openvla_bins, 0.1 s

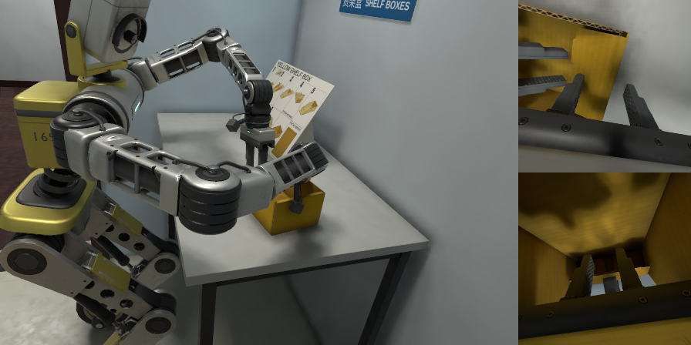R 23 42 885, -41 33 85, -87 14 -47, 32. L -10 -11 932, -4 94 35, -49 -33 81, 56. Base. Camera 1257, 11 -88 -46

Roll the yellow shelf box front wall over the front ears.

134 120 115 118 130 122 83 127 132 129 137 126 134 103 128 128 128
